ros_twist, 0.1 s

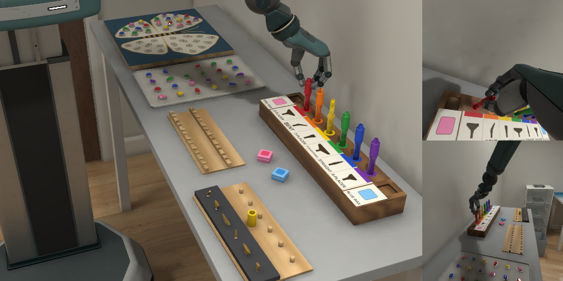R 312 625 121, -2 1 -100, 42 91 0, 8, tips 15 35 124, 21 58 125, 4 59 125. Base. Camera 1365 3 747, -79 29 -55, 35 94 -1

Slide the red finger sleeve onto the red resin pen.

twist: {linear: {x: 0.000, y: 0.000, z: 0.000}, angular: {x: 0.00, y: 0.00, z: 0.00}}
gripper: {position: 0.000}
thumb: {thumb_x: 0.000, thumb_y: -0.050, thumb_z: 0.010}
index: {index_x: 0.000, index_y: 0.030, index_z: 0.010}
middle: {middle_x: -0.009, middle_y: 0.020, middle_z: 0.010}
cmd_vel: {linear: {x: 0.000, y: 0.000}, angular: {z: 0.00}}
